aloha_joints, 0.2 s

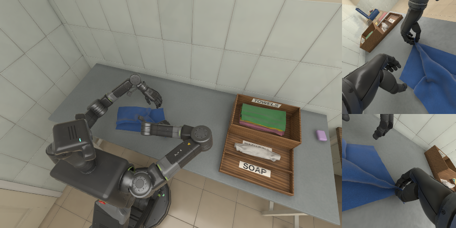R joints 99 37 -106 131 52 -99 124, 405 -146 36, 1 -1 -100, 89 -46 2, 3, tips 14 40 123, 21 58 125, 4 57 125, -13 54 122, -28 55 109. L joints 77 11 -54 64 90 -87 -52, 539 -20 97, -1 -2 -100, 16 99 -2, 52, tips 15 -13 125, 21 -80 126, 4 -80 125, -12 -81 122, -27 -83 109. Torso joints 255. Base. Camera -16 -426 1010, 48 24 -84, 34 -94 -7
[1.345, 0.183, -0.938, 1.120, 1.565, -1.522, -0.900, 0.54, 0.015, -0.013, 0.125, 0.021, -0.080, 0.126, 0.004, -0.080, 0.125, -0.012, -0.081, 0.122, -0.027, -0.083, 0.109, 1.725, 0.639, -1.856, 2.292, 0.908, -1.723, 2.157, 0.03, 0.014, 0.040, 0.123, 0.021, 0.058, 0.125, 0.004, 0.057, 0.125, -0.013, 0.054, 0.122, -0.028, 0.055, 0.109, 0.255, 0.000, 0.000, 0.000]

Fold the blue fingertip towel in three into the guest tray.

[1.331, 0.147, -0.950, 1.058, 1.560, -1.517, -0.974, 0.54, 0.015, -0.014, 0.125, 0.021, -0.080, 0.126, 0.004, -0.080, 0.125, -0.012, -0.081, 0.122, -0.027, -0.083, 0.109, 1.725, 0.640, -1.856, 2.292, 0.908, -1.723, 2.157, 0.00, 0.017, 0.053, 0.118, 0.021, 0.049, 0.122, 0.004, 0.054, 0.124, -0.012, 0.053, 0.122, -0.028, 0.054, 0.109, 0.255, 0.000, 0.000, 0.000]
